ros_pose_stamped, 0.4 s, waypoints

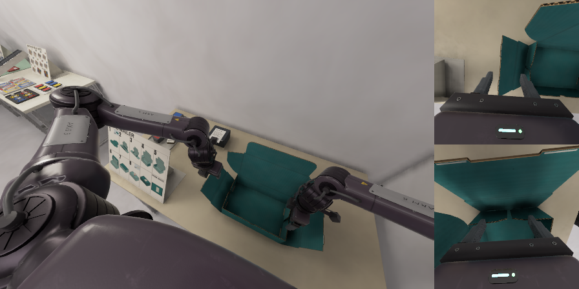R 419 -167 93, 0 0 -100, -100 1 0, 94. L 407 199 183, 23 -2 -97, -1 -100 2, 60. Base. Head 26 49. Camera 127 34 746, 59 29 -75, 43 -90 0
right_pose: {position: {x: 0.4193, y: -0.1674, z: 0.0928}, orientation: {x: 0.702, y: -0.712, z: -0.001, w: 0.000}}
right_gripper: {position: 0.0936}
left_pose: {position: {x: 0.4072, y: 0.1989, z: 0.1826}, orientation: {x: 0.993, y: -0.005, z: 0.115, w: 0.010}}
left_gripper: {position: 0.0603}
base: {forward: 0.0000, left: 0.0000, turn_left: 0.000}
head: {pan: 0.449, tilt: 0.849}

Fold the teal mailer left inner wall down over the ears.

right_pose: {position: {x: 0.4144, y: -0.1670, z: 0.0867}, orientation: {x: 0.702, y: -0.712, z: 0.000, w: 0.000}}
right_gripper: {position: 0.0940}
left_pose: {position: {x: 0.4046, y: 0.2604, z: 0.1556}, orientation: {x: 0.994, y: -0.006, z: 0.107, w: 0.004}}
base: {forward: -0.0002, left: 0.0000, turn_left: 0.001}
